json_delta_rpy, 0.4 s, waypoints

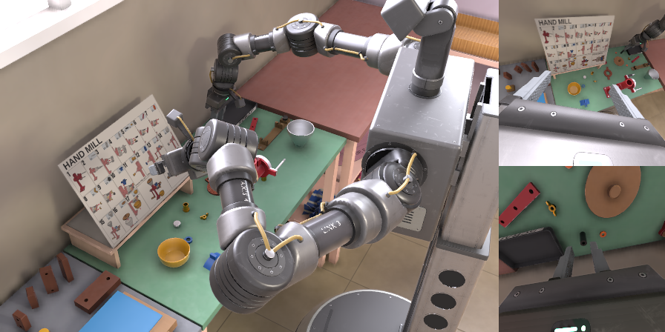R 698 -339 764, 20 -3 -98, 17 98 0, 32. L 511 272 1116, 60 -45 -66, -60 -80 0, 110. Base. Camera 37 1094 1908, 27 -71 -65, -93 -36 0

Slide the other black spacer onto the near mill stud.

{"right": {"position": {"x": 11.3, "y": 0.9, "z": -48.9}}, "left": {"position": {"x": -0.1, "y": 0.0, "z": 0.1}}}
